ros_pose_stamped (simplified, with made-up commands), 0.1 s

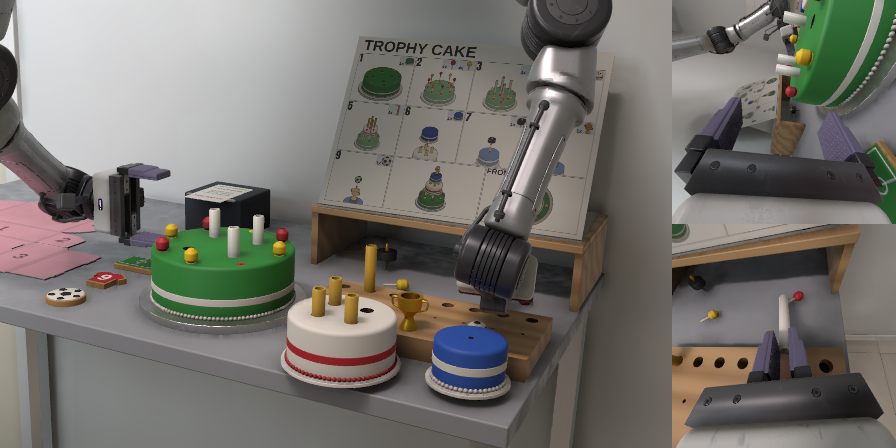R -173 -328 69, 75 -48 -45, -54 -84 -1, 14. L 148 97 110, -64 -77 0, 0 0 -100, 94. Base. Camera -1219 235 465, 92 -29 -26, -29 -96 4
right_pose: {position: {x: -0.1733, y: -0.3282, z: 0.0691}, orientation: {x: 0.818, y: -0.240, z: 0.503, w: 0.144}}
right_gripper: {position: 0.0143}
left_pose: {position: {x: 0.1483, y: 0.0966, z: 0.1100}, orientation: {x: -0.241, y: -0.665, z: 0.665, w: 0.241}}
left_gripper: {position: 0.0940}
base: {forward: 0.0000, left: 0.0000, turn_left: 0.000}

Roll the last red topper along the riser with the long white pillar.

right_pose: {position: {x: -0.1807, y: -0.3174, z: 0.0907}, orientation: {x: 0.832, y: -0.246, z: 0.478, w: 0.135}}
right_gripper: {position: 0.0093}
left_pose: {position: {x: 0.1482, y: 0.0964, z: 0.1100}, orientation: {x: -0.241, y: -0.665, z: 0.665, w: 0.241}}
base: {forward: -0.0001, left: -0.0001, turn_left: 0.000}
